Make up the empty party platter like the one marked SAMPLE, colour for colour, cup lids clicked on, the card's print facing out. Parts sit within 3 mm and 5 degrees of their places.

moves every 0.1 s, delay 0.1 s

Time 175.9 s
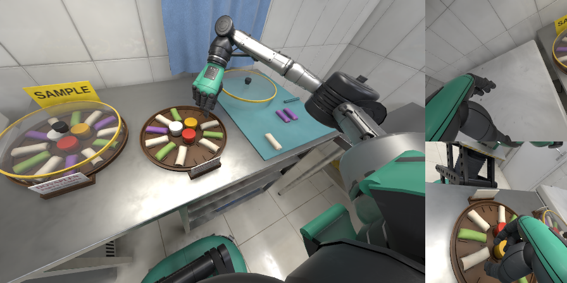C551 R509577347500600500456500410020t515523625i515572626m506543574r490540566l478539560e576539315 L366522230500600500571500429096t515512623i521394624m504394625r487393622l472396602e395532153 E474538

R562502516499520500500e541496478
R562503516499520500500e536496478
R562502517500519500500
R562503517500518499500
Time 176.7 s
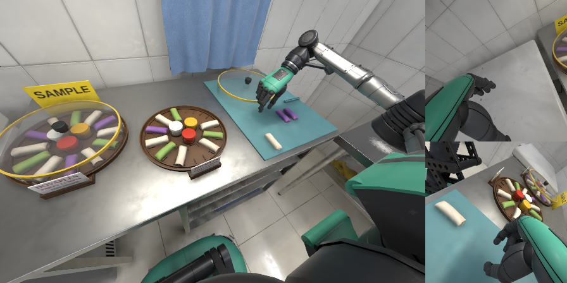C551 R563580361500600499415500447020t515522625i515572626m506543574r490540566l478539560e603536299 L366522230500600500571500429096t515512623i521394624m504394625r487393622l472396602e395532153 E474538

R546505513501509499500
R534504509500505499500
R523503506500503499500
R511501504
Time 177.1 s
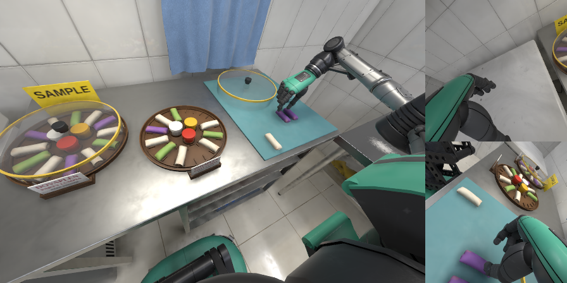C551 R584582366500600499408500460020t515522625i515572626m506543574r490540566l478539560e604536298 L366522230500600500571500429096t515512623i521394624m504394625r487393622l472396602e395532153 E474538

hold
hold
hold
hold
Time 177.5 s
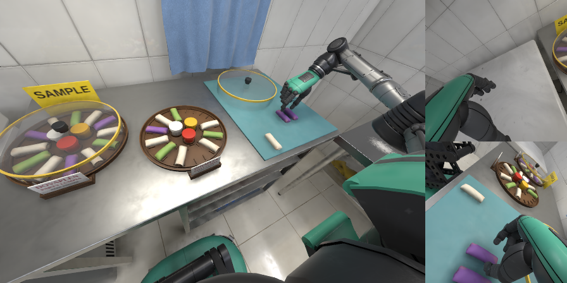C551 R586582367501600500408501461020t515522625i515572626m506543574r490540566l478539560e603536299 L366522230500600500571500429096t515512623i521394624m504394625r487393622l472396602e395532153 E474538

R500506500500501500500
R500511500
R500515500500501500500
R500516499
